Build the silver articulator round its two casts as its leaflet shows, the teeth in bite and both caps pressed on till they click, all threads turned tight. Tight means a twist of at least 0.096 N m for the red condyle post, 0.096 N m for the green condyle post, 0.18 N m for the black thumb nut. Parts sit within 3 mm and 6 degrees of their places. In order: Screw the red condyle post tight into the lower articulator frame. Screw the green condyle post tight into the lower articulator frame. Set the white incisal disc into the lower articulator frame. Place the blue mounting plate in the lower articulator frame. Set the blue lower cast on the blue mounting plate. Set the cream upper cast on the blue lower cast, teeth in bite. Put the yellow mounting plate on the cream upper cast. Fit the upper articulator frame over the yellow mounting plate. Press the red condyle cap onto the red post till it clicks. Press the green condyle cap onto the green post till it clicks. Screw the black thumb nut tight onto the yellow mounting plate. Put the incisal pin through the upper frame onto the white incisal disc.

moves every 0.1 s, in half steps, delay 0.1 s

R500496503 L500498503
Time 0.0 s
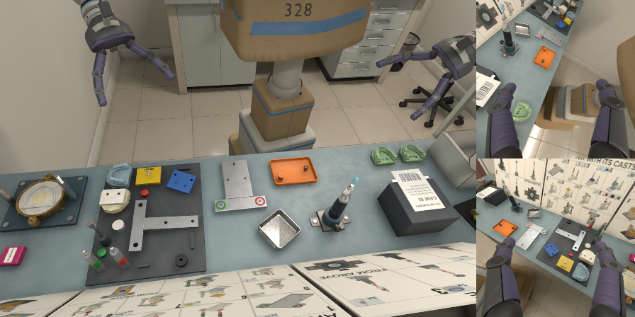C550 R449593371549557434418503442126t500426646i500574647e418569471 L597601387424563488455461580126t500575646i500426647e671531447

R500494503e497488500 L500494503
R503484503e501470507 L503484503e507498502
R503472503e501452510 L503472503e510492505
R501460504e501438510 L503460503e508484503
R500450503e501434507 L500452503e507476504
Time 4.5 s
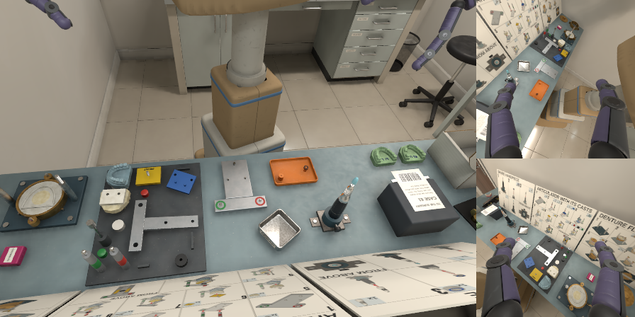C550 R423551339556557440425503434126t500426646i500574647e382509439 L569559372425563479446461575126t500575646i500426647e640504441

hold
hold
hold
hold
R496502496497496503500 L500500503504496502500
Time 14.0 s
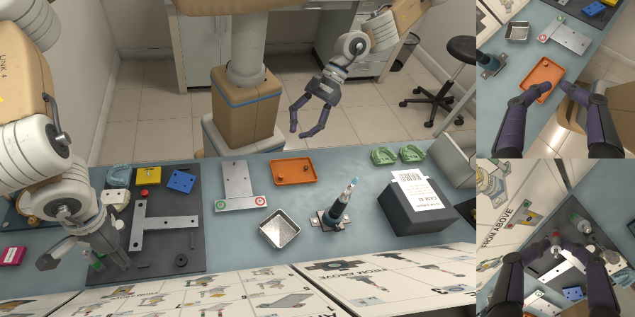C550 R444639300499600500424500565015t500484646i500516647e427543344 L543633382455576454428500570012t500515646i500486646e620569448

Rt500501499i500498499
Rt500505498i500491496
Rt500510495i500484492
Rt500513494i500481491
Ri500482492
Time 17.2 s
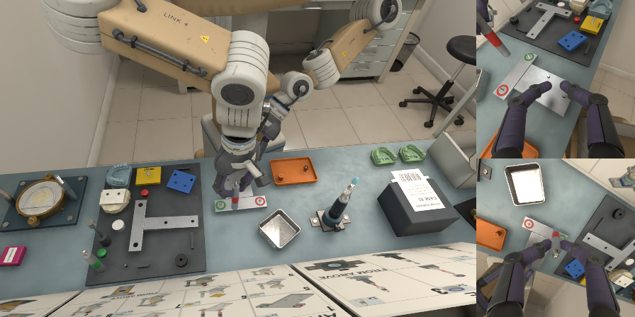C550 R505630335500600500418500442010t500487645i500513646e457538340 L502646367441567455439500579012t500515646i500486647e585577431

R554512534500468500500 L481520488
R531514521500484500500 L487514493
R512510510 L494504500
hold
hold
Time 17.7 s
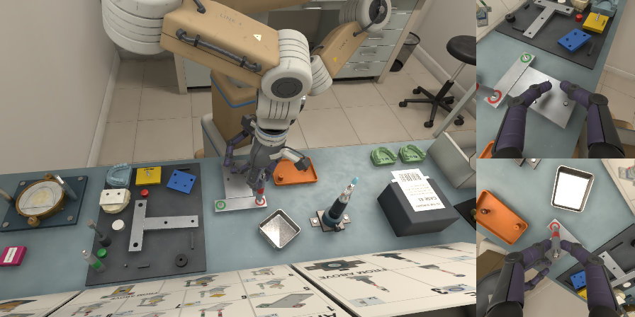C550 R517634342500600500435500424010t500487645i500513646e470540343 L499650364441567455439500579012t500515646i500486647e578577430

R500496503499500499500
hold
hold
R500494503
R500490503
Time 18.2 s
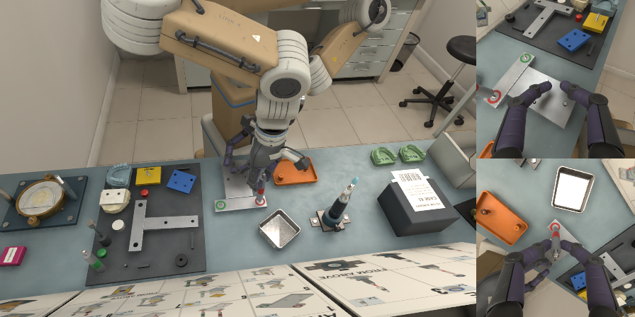C550 R517634342501600500436500424010t500487645i500513646e470540343 L499650364441567455439500579012t500515646i500486647e578577430

R501490501
R501496501
R501502501501500501500
R500506503
R500504503
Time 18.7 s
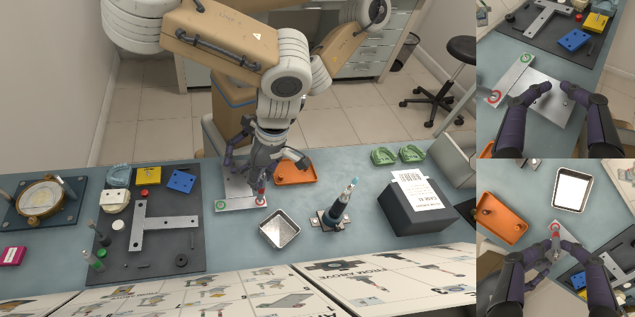C550 R518633342500600500435500424010t500487645i500513646e470539343 L499650364441567455439500579012t500515646i500486647e578577430

hold
hold
hold
R501498504499486501500
R501498504497472500500
R503500503499454499500
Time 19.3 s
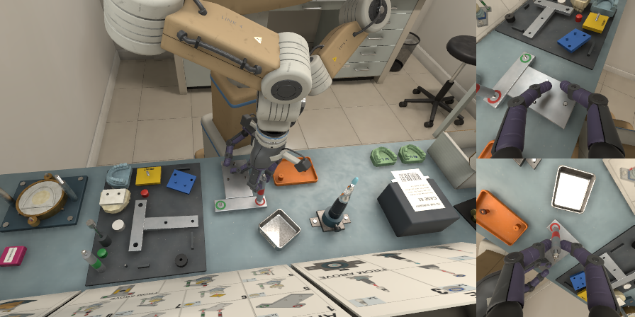C550 R518634342500600500438500421010t500487645i500513646e471540343 L499650364441567455439500579012t500515646i500486647e578577430

R500504503500446500500
R501506504500460500500
R501508504500478500500
R500508503
R500504503
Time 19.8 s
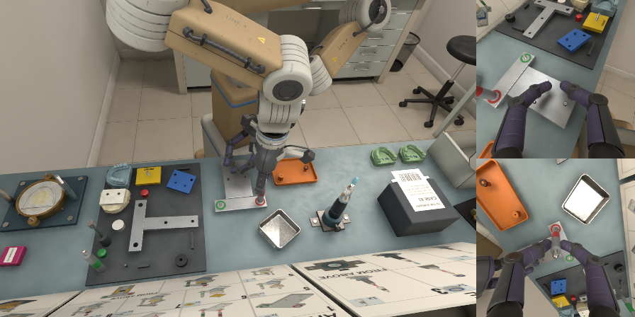C550 R518636342500600500469500405010t500487645i500513646e472539344 L499650364441567455439500579012t500515646i500486647e578577430

hold
hold
R500502503500546500500
R500502503500592500500
R500502503500612500500
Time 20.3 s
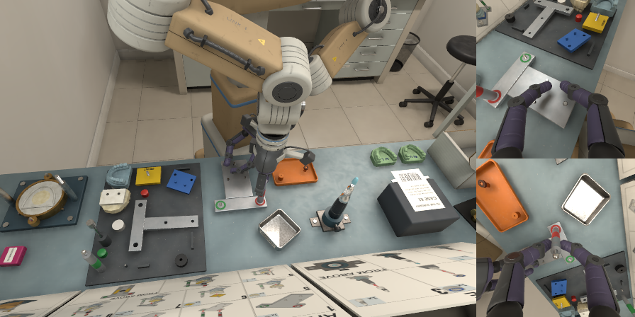C550 R518637342500600500459500409010t500487645i500513646e472540344 L499650364441567455439500579012t500515646i500486647e578577430

R500502503499614501500
R500502503499616501500
R497502503500616500500
R497502503500616500500e500510506
R497502503500616500500e504500502
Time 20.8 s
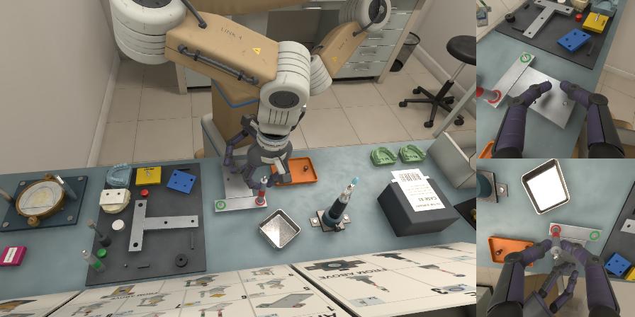C550 R518637342500600500401500485010t500487645i500513646e470545345 L499650364441567455439500579012t500515646i500486647e578577430

R500502503500614500500e507498502
R498502504500614500500
R497502503501618501500e506504503
R497502503501616501500
R498502504500616500500e506502500
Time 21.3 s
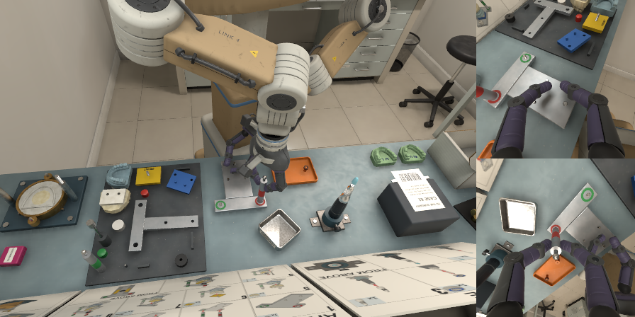C550 R518637342500600500435500576010t500487645i500513646e470546346 L499650364441567455439500579012t500515646i500486647e578577430

R498502504500616500500e504496499
R498502504500614500500
R498502504501616501500e503504503
R498502504501616501500e504500502
R498502504500616500500
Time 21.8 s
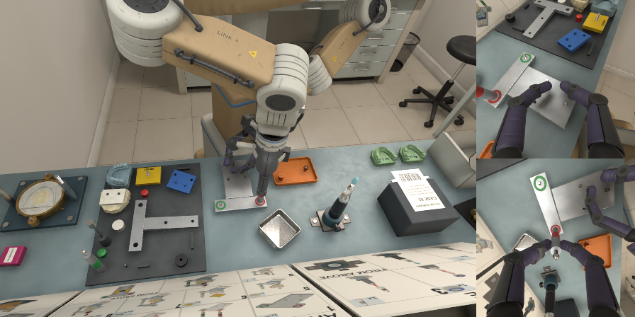C550 R518637342500600501531499595010t500487645i500513646e470546346 L499650364441567455439500579012t500515646i500486647e578577430

R498502504500616500500e500502500
R498502504500616500500
R498502504500614500500e504502502
R498502504500614500500e504500502
R500502503501614501500
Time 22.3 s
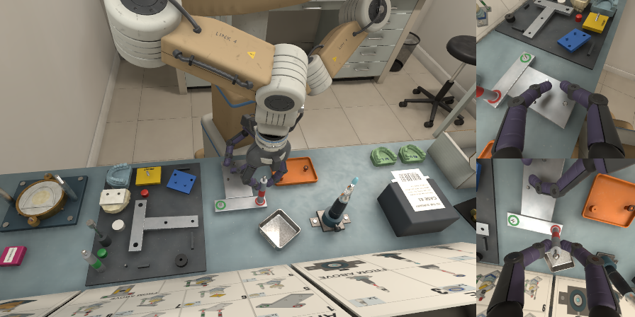C550 R518637342501600500597499523010t500487645i500513646e469546346 L499650364441567455439500579012t500515646i500486647e578577430

R500502503500616500500e503504503
R498502504500618500500e501502501
R498502504500618500500e503500500
R500502503500616500500
R500502503500606500500t500509496i500487495
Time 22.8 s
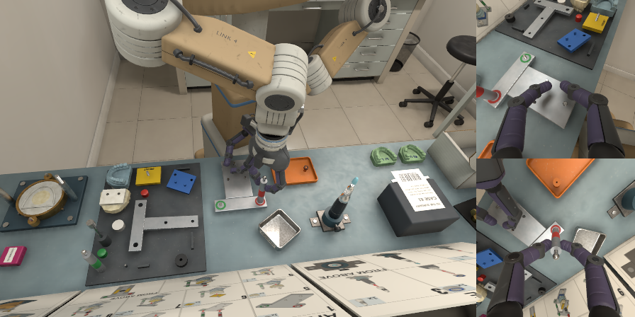C550 R518637342501600500570500429010t500487645i500513646e470546346 L499650364441567455439500579012t500515646i500486647e578577430

R498502504500570500500t500503499i500495499
R498502504500528500500t500499500i500501500
Rt500497500i500503500
Rt500496500i500504500
hold
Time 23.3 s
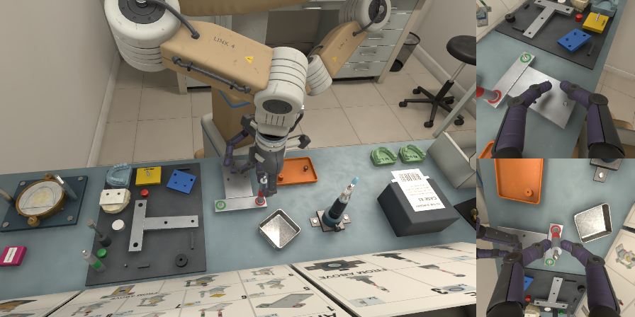C550 R518638342501600500527500404014t500485645i500515646e469549347 L499650364441567455439500579012t500515646i500486647e578577430

R500496503
Rt500498500i500502500
R500496503500492500500
R500492503500454500500t500498501
R500488503500414500500e507468487
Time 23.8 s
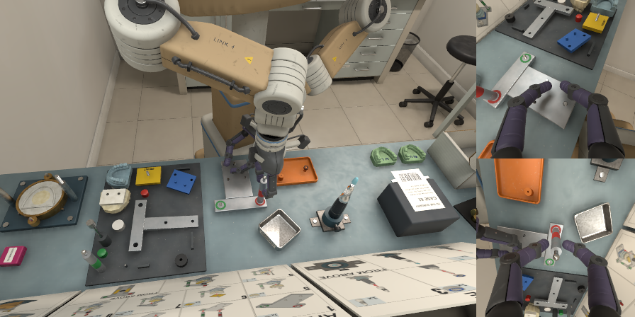C550 R518638342501600500529500404021t500481645i500519646e469549347 L499650364441567455439500579012t500515646i500486647e578577430

R501488501500392500500e513458485
R500492503500390500500e512464489
R500496503500388500500e513472493
R500498503500388500500
R500498503500386500500
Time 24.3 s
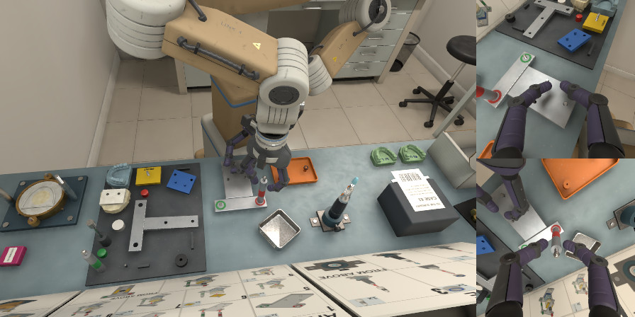C550 R518636342501600500593499462023t500480646i500519646e471541344 L499650364441567455439500579012t500515646i500486647e578577430

R500496503500386500500
R500496503500388500500
R500496503500386500500
R500496503500386500500
R500496503500388500500
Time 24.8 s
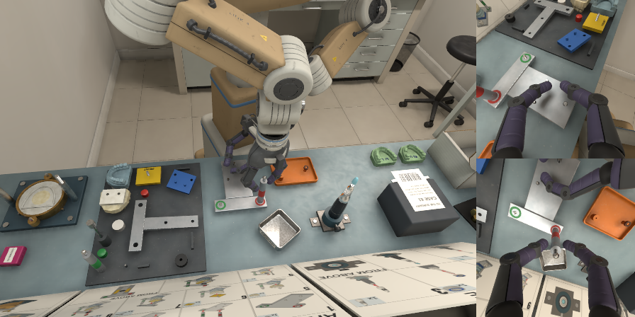C550 R518636342500600501580499560023t500480646i500519646e474536343 L499650364441567455439500579012t500515646i500486647e578577430

R500498503500386500500
R500496503500388500500
R500496503500386500500
R500496503500386500500
R501498501499386499500e508490503
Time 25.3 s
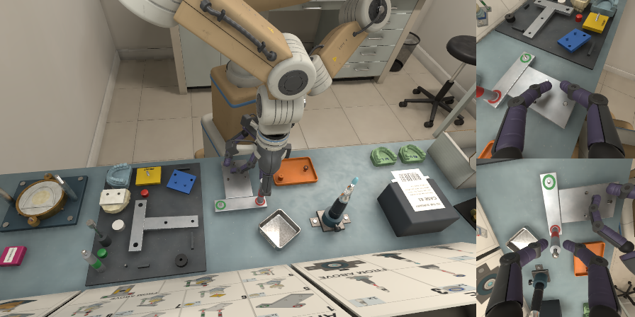C550 R518636342499600501492499600023t500480646i500519646e478530343 L499650364441567455439500579012t500515646i500486647e578577430

R500498503500386500500e501504501
R497498503500388500500e500506500
R500496503500386500500e501502501
R501496501499388499500e501498501
R500498503500388500500e501500501
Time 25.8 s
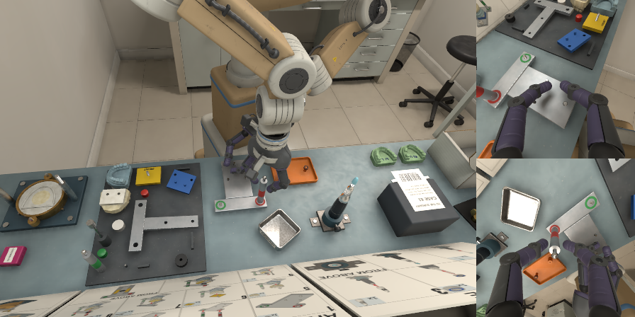C550 R518636342499600500411499545023t500480646i500519646e479529343 L499650364441567455439500579012t500515646i500486647e578577430

R498498504500386500500e500502500
R500496503500386500500e500502500
R501496501500386500500e501498501
R500496503500388500500e501500501
R500496503500390500500
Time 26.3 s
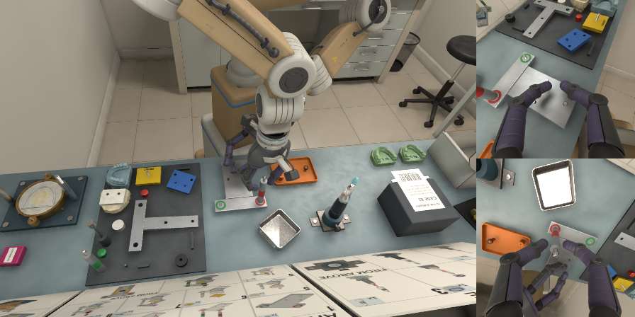C550 R518636342500600500415499447023t500480646i500519646e479529343 L499650364441567455439500579012t500515646i500486647e578577430

R500498503500394500500t500505500i500496501
R500498503500430500500
R500496503500472500500t500505500i500496500
R500496503t500505500i500494500
Rt500505500i500494500
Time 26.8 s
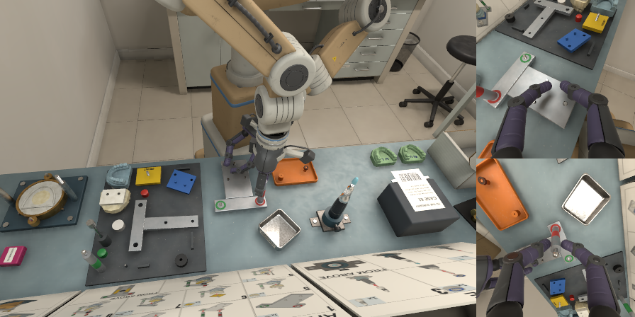C550 R518636342500600499470499405015t500484646i500516647e480526344 L499650364441567455439500579012t500515646i500486647e578577430

Rt500501500i500499500
Rt500506497i500492496
Rt500510495i500485493
Rt500514493i500480490
Rt500513494i500481491
Rt500513494
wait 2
R500496503499544499500
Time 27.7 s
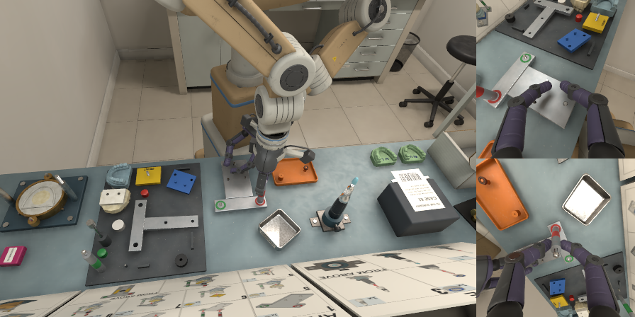C550 R518636342500600500469499405010t500487646i500513646e480526344 L499650364441567455439500579012t500515646i500486647e578577430

R500496503499590499500
R500496503500614500500
R501496501500612500500
R501496501500612500500
R501496501500612500500
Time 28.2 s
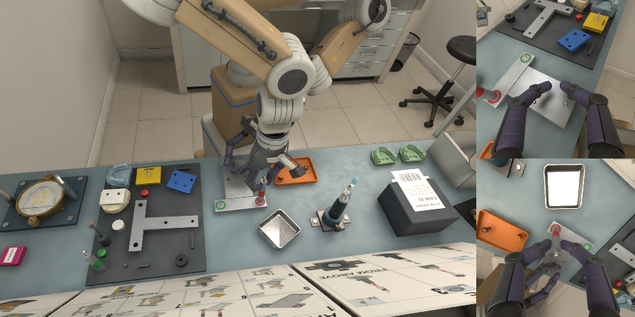C550 R518636342500600500414500449010t500487646i500513646e477531343 L499650364441567455439500579012t500515646i500486647e578577430

R500496503500614500500
R500496503500612500500
R500498503500612500500
R500498503499610501500
R499496501500612503500
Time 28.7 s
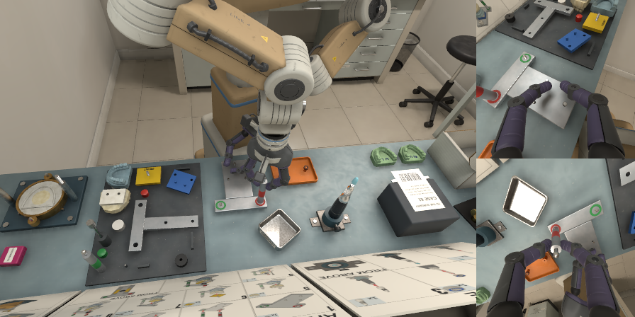C550 R518637342500600500411500546010t500487646i500513646e473538344 L499650364441567455439500579012t500515646i500486647e578577430

R499496501500614500500
R500496503500614500500
R500496503500614500500
R498496504500614500500e500514503
R498496504500614500500e497506500
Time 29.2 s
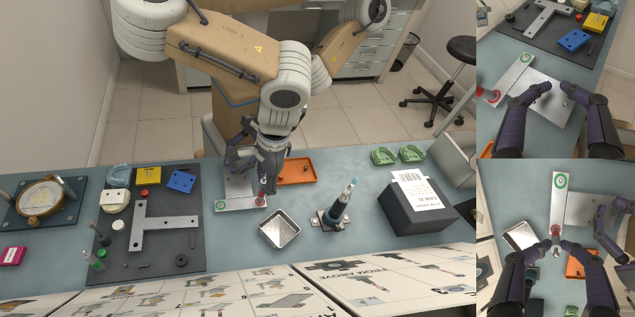C550 R518636341500600501491499600010t500487646i500513646e471544345 L499650364441567455439500579012t500515646i500486647e578577430

R498496504500612500500e501500499
R500496503500614500500
R500496503500616500500e503498500
R498496504500614500500
R498496504500612500500e500498500
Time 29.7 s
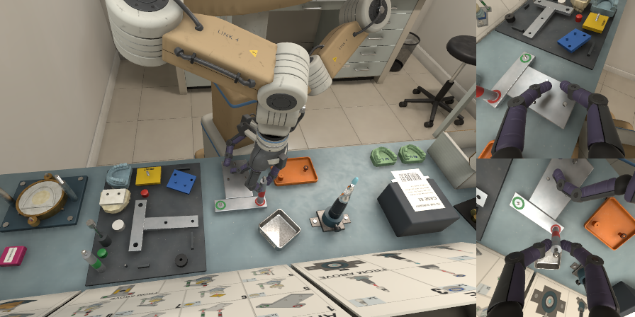C550 R518637341500600500581499558010t500487646i500513646e470545345 L499650364441567455439500579012t500515646i500486647e578577430

R498498504500612500500e503498500
R500498503500612500500
R498496504500612500500e503500500
R498496504500612500500
R500496503500614500500e503498500
